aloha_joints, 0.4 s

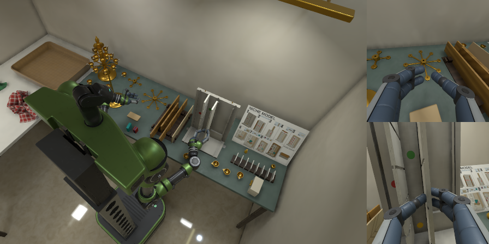R joints 13 -13 104 95 -53 -6, 594 -215 999, 99 1 11, 1 -100 0, 3, tips 0 -9 144, 12 11 147, -12 11 146. L joints 40 -5 116 70 -100 41, 519 337 972, 85 -13 -52, -14 -99 2, 13, tips 0 15 146, 12 -14 146, -12 -14 146. Torso joints 633. Base. Camera -175 -521 2276, 47 30 -83, 61 -79 6
[0.695, -0.089, 2.030, 1.221, -1.751, 0.715, 0.10, 0.000, 0.015, 0.146, 0.012, -0.014, 0.146, -0.012, -0.014, 0.146, 0.224, -0.218, 1.821, 1.656, -0.932, -0.103, 0.02, 0.000, -0.009, 0.144, 0.012, 0.011, 0.147, -0.012, 0.011, 0.146, 0.633, 0.000, 0.000, 0.000]

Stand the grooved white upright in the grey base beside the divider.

[0.696, -0.090, 2.030, 1.222, -1.752, 0.715, 0.10, 0.000, 0.015, 0.146, 0.012, -0.015, 0.146, -0.012, -0.015, 0.146, 0.218, -0.208, 1.802, 1.675, -0.929, -0.125, 0.00, 0.000, 0.009, 0.135, 0.012, -0.008, 0.138, -0.012, -0.007, 0.137, 0.633, 0.000, 0.000, 0.000]
